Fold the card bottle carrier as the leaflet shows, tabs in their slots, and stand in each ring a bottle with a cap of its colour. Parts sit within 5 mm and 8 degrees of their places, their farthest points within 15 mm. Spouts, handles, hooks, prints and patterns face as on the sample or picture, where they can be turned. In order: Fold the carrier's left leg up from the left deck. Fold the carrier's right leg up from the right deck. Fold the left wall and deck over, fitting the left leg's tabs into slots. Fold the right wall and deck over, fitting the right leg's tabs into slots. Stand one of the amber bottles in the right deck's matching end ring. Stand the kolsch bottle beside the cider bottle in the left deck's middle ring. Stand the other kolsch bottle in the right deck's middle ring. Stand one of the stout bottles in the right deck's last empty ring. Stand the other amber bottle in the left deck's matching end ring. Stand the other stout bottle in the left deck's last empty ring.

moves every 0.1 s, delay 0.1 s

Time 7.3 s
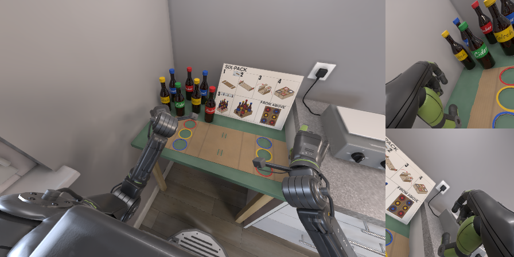C547 R590602325545573552538432562027t516518606i517576608m506544574r490540566l478539559e594623227 L471617369489593534529536411028t516482607i516424608m506456574r490460566l478461559e443629286 E519547

R517525520490518523500e476504540
R513524519487513516500e482499536
R507519515488507509500e490495527
R503510507493503504500
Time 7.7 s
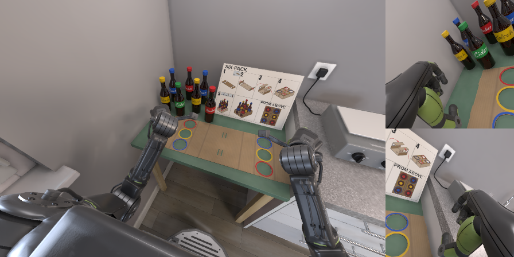C547 R595613332529590531569458558027t516518606i517576608m506544574r490540566l478539559e584625242 L471617369489593534529536411028t516482607i516424608m506456574r490460566l478461559e443629285 E519547

hold
hold
R500499499
hold
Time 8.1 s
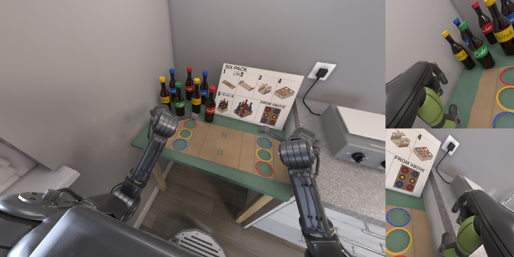C547 R595615333527592527571461559027t516518606i517576608m506544574r490540566l478539559e583624245 L471617369489593534529536411028t516482607i516424608m506456574r490460566l478461559e443629286 E519547

hold
R499498499
hold
hold
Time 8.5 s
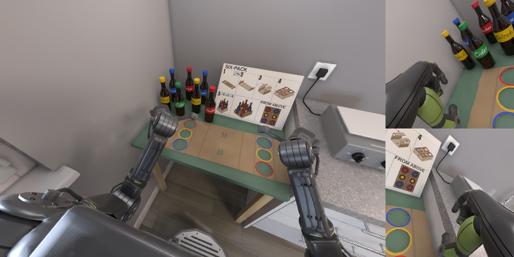C547 R595615333528592527571461559027t516518606i517576608m506544574r490540566l478539559e583624245 L471617369489593534529536411028t516482607i516424608m506456574r490460566l478461559e443629285 E519547

hold
B497502498
B488507492
B480512487
R496496495500500499500 B481512488
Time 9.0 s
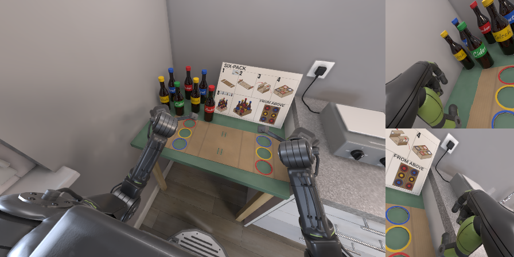C548 R594615333527592527571462559027t516518606i517576608m506544574r490540566l478539559e582624245 L470617368489594534529535411028t516482607i516424608m506456574r490460566l478461559e442629284 E519547

B490506494
hold
hold
hold
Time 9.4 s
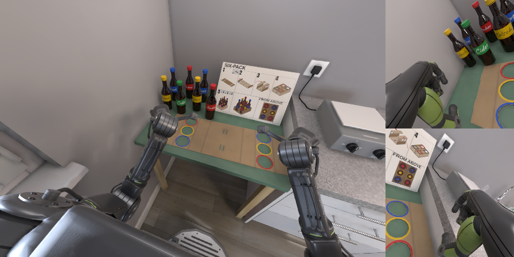C547 R596614334528592527570461559027t516518606i517576608m506544574r490540566l478539559e584624247 L471617369490593534529536411028t516482607i516424608m506456574r490460566l478461559e445629287 E519547

hold
hold
hold
hold
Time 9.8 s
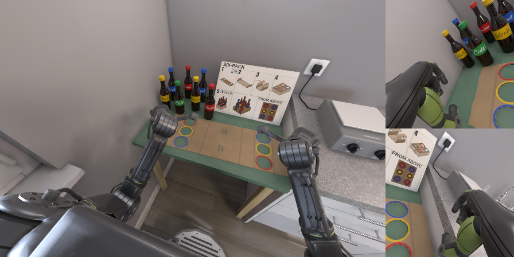C547 R595615333528592527571461559027t516518606i517576608m506544574r490540566l478539559e583624245 L471617368489593534529536411028t516482607i516424608m506456574r490460566l478461559e443629285 E519547

hold
hold
E498500
E484497
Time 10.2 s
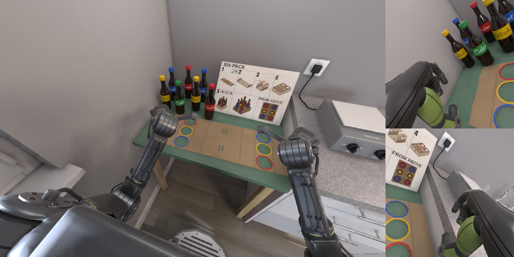C547 R595615333528592527571461559027t516518606i517576608m506544574r490540566l478539559e583624245 L471617369489593534529535411028t516482607i516424608m506456574r490460566l478461559e443629285 E519547

E463493
E449490
E454491
hold
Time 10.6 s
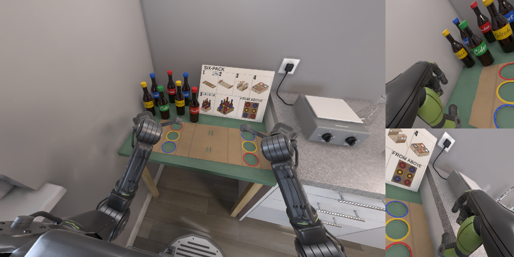C546 R579615346524592531561461569027t516518606i517576608m506544574r490540566l478539559e580625258 L451618362484593532542536416028t516482607i516424608m506456574r490460566l478461559e436629276 E510546

hold
hold
hold
hold
hold
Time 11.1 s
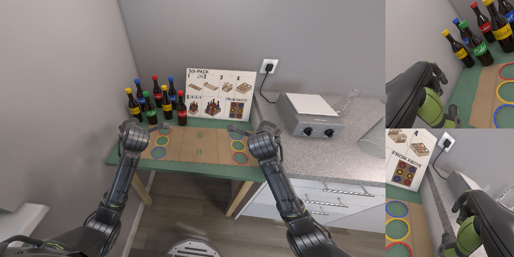C545 R571615351521592533556461573027t516518606i517576608m506544574r490540566l478539559e578625263 L442618359482593531548536420028t516482607i516424608m506456574r490460566l478461559e433630271 E506545

hold
R500507497498501502500 L500506499498499499500
R500517496495503504500 L500515498496498497500
R500530494492505506500 L499527498493496494500e493499498
R500539493489506509500 L499537498490495492500e493499499
R500545492488507510500 L499543498488494491500e503502497
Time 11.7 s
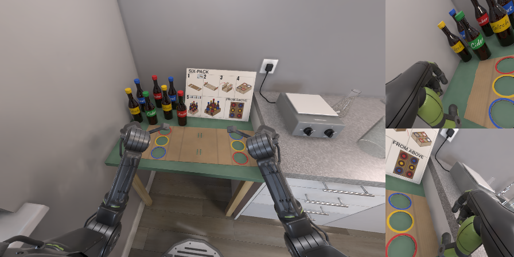C545 R571626349516596523563472573027t516518606i517576608m506544574r490540566l478539559e575627261 L442627358487597522553526419028t516482607i516424608m506456574r490460566l478461559e432630270 E506545

R501547492488507510500e493505494 L500545498487494491500e501501499
R501547491488507510500e502501497 L500544498488494491500e496499501
R501543492488507510500e503500499 L499541497489494491500e499499501
R501533494491505508500e498500500 L499531497491495493500
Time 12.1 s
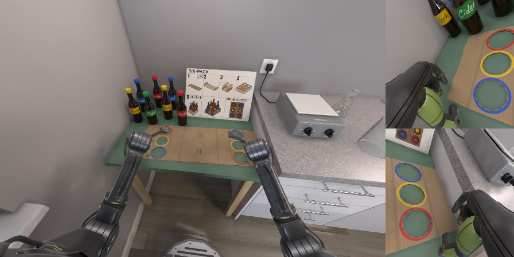C545 R570644346503600506572494569027t516518606i517576608m506544574r490540566l478539559e574628258 L442645357498600504561505421028t516482607i516424608m506456574r490460566l478461559e432630270 E506545

R500521495494503505500 L500519498495497496500
R499510497 L500508499498499498500
L499501499499500500500
R500498499500500500500
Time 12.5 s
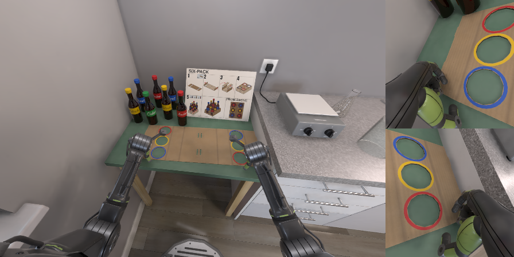C545 R570655343495600495575507565027t516518606i517576608m506544574r490540566l478539559e573629258 L442656356505600495565493424028t516482607i516424608m506456574r490460566l478461559e433630270 E506545

hold
hold
hold
L500498499
L500497499
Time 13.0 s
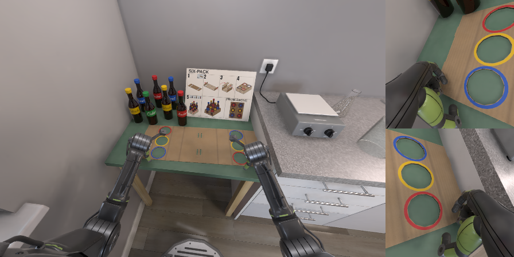C545 R570655343495600495575507565027t516518606i517576608m506544574r490540566l478539559e573629258 L442655356505600495565493424028t516482607i516424608m506456574r490460566l478461559e433630270 E506545

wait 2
L500499499
hold
R501501499 L501501498
R500505499 L502505496
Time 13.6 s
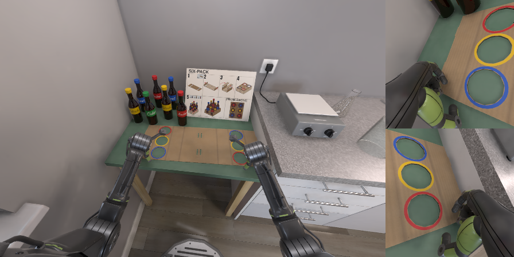C545 R570655343495600495575507565027t516518606i517576608m506544574r490540566l478539559e573629258 L442655356505600495565493424028t516482607i516424608m506456574r490460566l478461559e433630270 E506545

R500508499 L502509496
R499509499 L501510497e496501496
R499509499 L501509498e494500498
R499508499 L500507499e496500499
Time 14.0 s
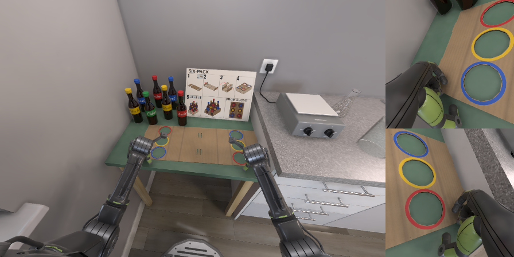C545 R570659343495600495575507565027t516518606i517576608m506544574r490540566l478539559e572629257 L443659355504600495565493424027t516482607i516424608m506456574r490460566l478461559e433630269 E506545

R499506499 L501506499
R499506499
Ri499501502
Li499498503
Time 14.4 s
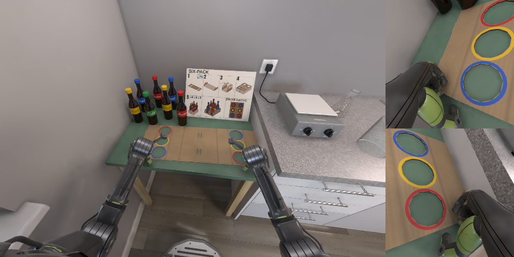C545 R570660344496600497576506565027t516518606i517575606m506544574r490540566l478539559e572629258 L442660356504600496565494424027t516482607i516425606m506456574r490460566l478461559e432630269 E506545

Ri499502503
R496504497i499503503 L499504498i499497503
R491504495i499503504e502500499 L495502497
R484504492498501501500e503499499 L487502495
R477504489e499501498 L480502493499501500500i499496503
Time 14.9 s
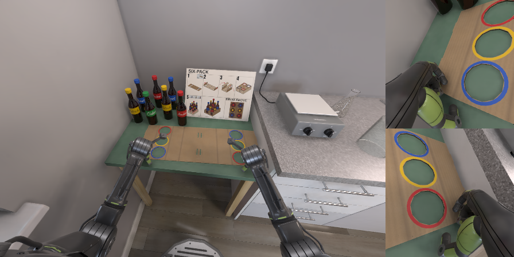C545 R567659343496600497576505564029t516518606i516579607m506544574r490540566l478539559e572629257 L440660355504600496565494424027t516482607i516425607m506456574r490460566l478461559e429630268 E506545

R474505487e496502497 L476502493
R473506486498500501500i500497502e498501498 L476502493499501499500i499496503
R472506486498501502500i500496502e497501498 L476502493i499496503
R473506486i500495501 L476503492499501500500i499496502
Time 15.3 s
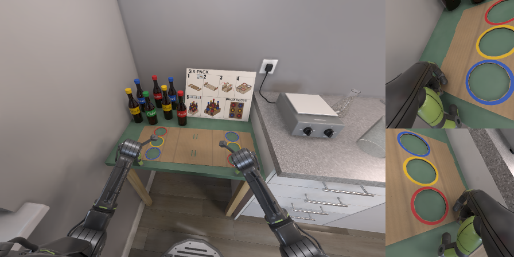C545 R558659339496600498577505563029t516518606i515581608m506544574r490540566l478539559e572629257 L430659353504600496564494423027t516482607i516424608m506456574r490460566l478461559e423630264 E506545

R475506487i501494501 L479503493499501500500
R480506489498500501500i501493501 L483503494i499496502
R486506492 L489503496
Ri501493501
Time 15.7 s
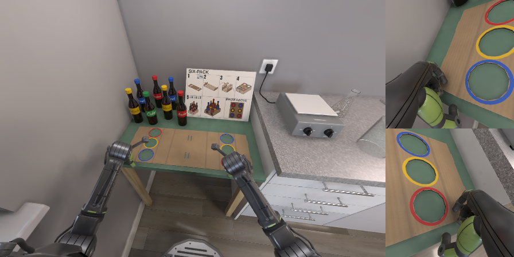C545 R551659336496600498578505562028t516518606i516579608m506544574r490540566l478539559e569630256 L423659351504600496563494422028t516482607i516423608m506456574r490460566l478461559e420629262 E506545

hold
hold
R498501499i501494501 L500500499i499498501
R501496500 L498496499
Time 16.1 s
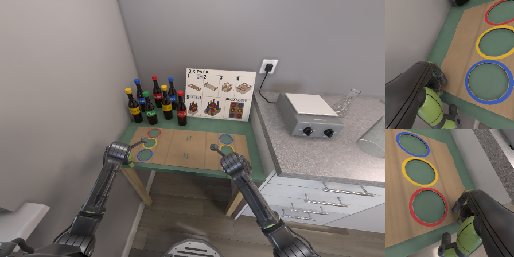C545 R550659336496600497578505562027t516518606i516576608m506544574r490540566l478539559e568631256 L423659351504600496563494422028t516482607i516422609m506456574r490460566l478461559e419629262 E506545

R506493499i501495500 L493492500499501499500
R515490498i500499499 L489490501i500501500
R531492496i500503499 L488492503500500500500i500502499
R543496495i499504499 L487495505
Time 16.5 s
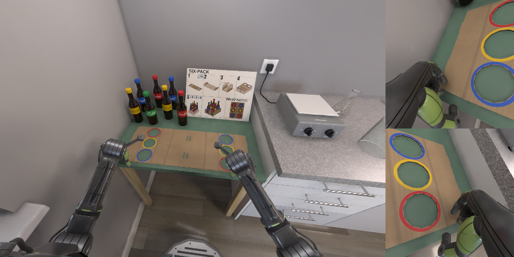C545 R555657335495600496578507563025t516518606i517572608m506544574r490540566l478539559e571630256 L420657351505600495562493422029t516482607i516421609m506456574r490460566l478461559e418628262 E506545

R538500495e525496490 L484499505i500502499
R525503497i500502500 L483502503
R513507498i500501500 L488507501
R505510498 L494510500
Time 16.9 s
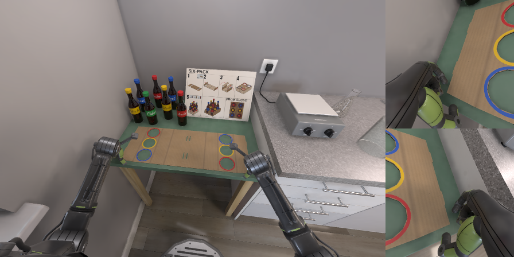C545 R569657333494600496578507563027t516518606i516576608m506544574r490540566l478539559e580629251 L412657353504600495562493422028t516483607i516423608m506456574r490460566l478461559e414627263 E506545

R501509499 L500509499
R498506500 L503505499
R494504500 L506503498
R491503500 L508503498
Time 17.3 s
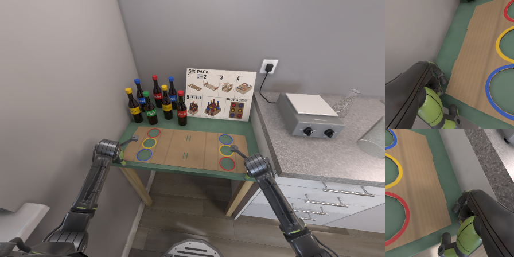C545 R570660334495600496578506562027t516518606i516576606m506544574r490540566l478539559e580629250 L412660354504600495562493422028t516483607i516424607m506456574r490460566l478461559e415627263 E506545

R491503500 L509503498
R492504500 L510503498
R492504500i500500502 L511503498
R491504500 L511503498
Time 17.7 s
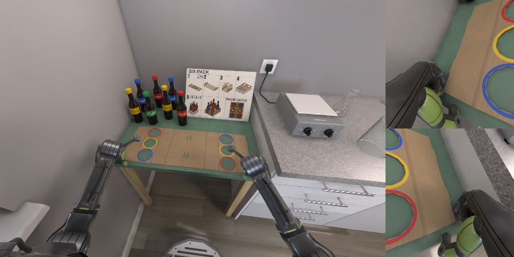C545 R567660334496600497578505562028t516518606i516578606m506544574r490540566l478539559e579630251 L414660354504600496563494423029t516483607i516421607m506456574r490460566l478461559e416628263 E506545

R491505501i500498502 L511503499
L510503500i501507500
R492506501i501495502 L509501500i501509500
R492507501 L509499501i502511499
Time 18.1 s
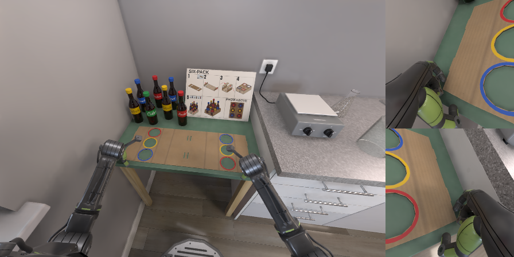C545 R567660334496600497579505561029t516518606i516580607m506544574r490540566l478539559e578630252 L416660353503600496564495423031t516483607i515416609m506456574r490460566l478461559e417628263 E506545

Ri501494502 L508498501i502513498
Ri501493502 L508497501i502515497
Ri501492502 L508495501i503516496
L508494500i503517495
